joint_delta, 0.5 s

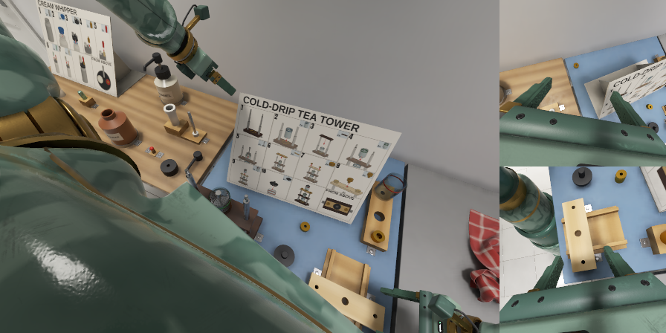R joints 72 63 -115 116 -99 41 -77, 278 -195 82, -15 52 -84, 96 29 1, 76. L joints -13 130 -24 117 139 -4 158, 435 449 289, 56 -14 -82, -24 -97 0, 110. Torso joints 405. Base. Head 41 57. Camera 97 46 648, 41 35 -84, 65 -76 0

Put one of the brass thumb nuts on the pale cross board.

R425460503423526435472500 B500500500 E499500
